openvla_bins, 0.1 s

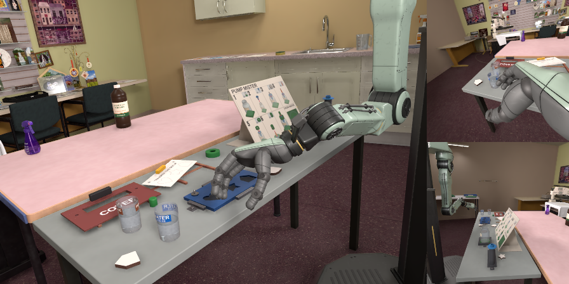R 47 119 737, -42 87 -26, -78 -20 59, 72, tips 20 11 149, 27 102 150, 5 102 150, -16 103 145. Base. Camera 458, -9 -95 -31

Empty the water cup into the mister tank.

114 127 139 122 134 134 159 128 128 128 128 128 128 128 128 128 128 128 128 128 128 128
